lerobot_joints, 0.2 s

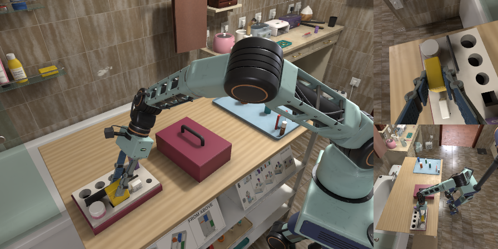R joints -46 52 -46 92 -98 -61 -108, 590 297 98, 14 52 -84, 96 -28 -2, 27. Torso joints 383. Base. Camera 127 610 706, 44 -67 -60, -85 -53 -3
{"j1.pos": -46.5, "j2.pos": 52.0, "j3.pos": -45.6, "j4.pos": 91.7, "j5.pos": -98.4, "j6.pos": -60.9, "j7.pos": -107.9, "grip.pos": 20, "t1.pos": 383.3, "forward.pos": 0.0, "left.pos": 0.0, "turn_left.pos": 0.0}

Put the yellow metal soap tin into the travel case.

{"j1.pos": -46.4, "j2.pos": 52.2, "j3.pos": -45.9, "j4.pos": 92.0, "j5.pos": -98.5, "j6.pos": -60.2, "j7.pos": -108.0, "grip.pos": 14, "t1.pos": 383.0, "forward.pos": 0.0, "left.pos": -0.1, "turn_left.pos": 0.0}
